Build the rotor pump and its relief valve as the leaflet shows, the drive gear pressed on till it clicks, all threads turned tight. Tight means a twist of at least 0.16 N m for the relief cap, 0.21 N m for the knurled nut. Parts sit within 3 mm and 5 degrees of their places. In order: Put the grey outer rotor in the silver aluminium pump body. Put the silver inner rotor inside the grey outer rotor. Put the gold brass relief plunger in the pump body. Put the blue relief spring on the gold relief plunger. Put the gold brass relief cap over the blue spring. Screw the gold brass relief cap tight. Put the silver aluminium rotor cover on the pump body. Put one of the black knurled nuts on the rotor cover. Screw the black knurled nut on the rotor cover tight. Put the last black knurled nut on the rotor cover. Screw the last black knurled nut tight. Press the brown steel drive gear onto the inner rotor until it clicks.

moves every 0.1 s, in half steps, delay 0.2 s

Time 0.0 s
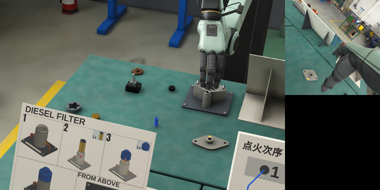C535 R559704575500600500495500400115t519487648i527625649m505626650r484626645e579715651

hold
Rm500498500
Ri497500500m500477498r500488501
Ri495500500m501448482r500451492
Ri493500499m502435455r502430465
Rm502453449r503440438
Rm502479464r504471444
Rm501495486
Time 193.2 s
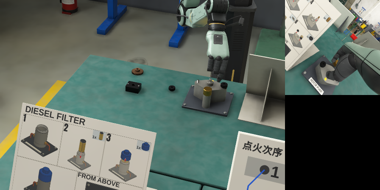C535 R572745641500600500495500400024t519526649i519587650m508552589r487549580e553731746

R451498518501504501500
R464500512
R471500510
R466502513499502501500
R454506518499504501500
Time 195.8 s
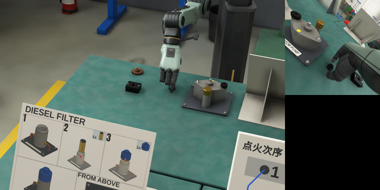C535 R534771656500600500486500401024t519526649i519587650m508552589r487549580e567727765

hold
hold
Rt500505500i500497500
Rt500506500i500496500
Rt500506500i500496500
Rt500505500i500496500
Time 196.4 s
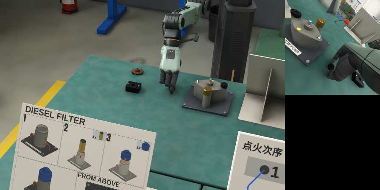C535 R534772656500600500486500401018t519530649i520584650m508552589r487549580e567727765

Rt500505500i500495500
Rt500505500
Rt500505500i500495500
Rt500501500i500499500
Rt501504499i501496499m499501499r500500499
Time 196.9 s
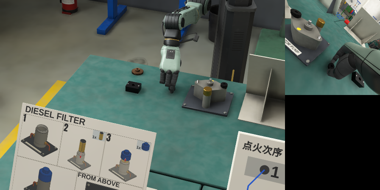C535 R534772656500600500486500401011t519535649i520579650m508552589r487549580e567727765

Rt501508498i501492498m500500497r500500496
Rt501511497i502490497m500500496
Rt501510497m500500496r500500496
R500494500t501511497i502490498m500500496r500500497
R500482500i501490498m500500496r500500497
R504468499499498499500m500500496r500500497
R507454496499492499500i501489497m500500496r500501497
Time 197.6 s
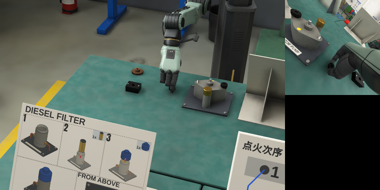C535 R534771656500600500486500401009t520537649i521579650m508552583r487549574e567727765

R519444491500484500500
R539438483500478500500m500500497r500501497
R554442476501474499500
R566450471501472499500m500501497r500501497
R567460469500474500500
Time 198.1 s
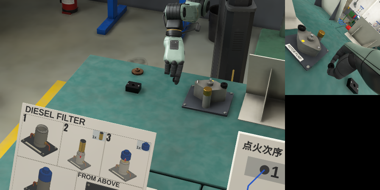C535 R542756653500600500502500400009t520537649i521578650m508553578r487550570e562729759

R562468472501476499500
R550478477501482499500
R539490483500490497500
R526500487499496499500
R511510495
